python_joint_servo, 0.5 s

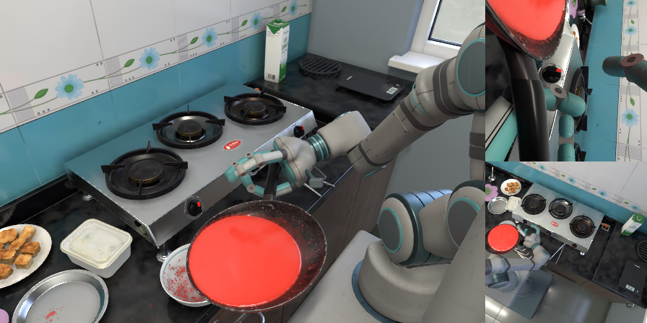R joints 43 -42 57 130 -111 -82 70, 384 52 155, 48 82 -31, 64 -8 77, 66, tips 0 12 152, 50 29 179, -50 29 179. Camera -23 537 696, 51 -62 -60, -77 -64 1
arm.servo_j([0.748, -0.729, 1.003, 2.266, -1.929, -1.431, 1.222])
arm.gripper.move(0.066)
arm.move_thumb(0.000, 0.012, 0.152)
arm.move_index(0.050, 0.029, 0.179)
arm.move_middle(-0.050, 0.029, 0.179)

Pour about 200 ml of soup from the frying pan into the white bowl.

arm.servo_j([0.751, -0.704, 0.999, 2.252, -1.939, -1.451, 1.275])
arm.gripper.move(0.071)
arm.move_thumb(0.000, 0.021, 0.145)
arm.move_index(0.049, 0.029, 0.179)
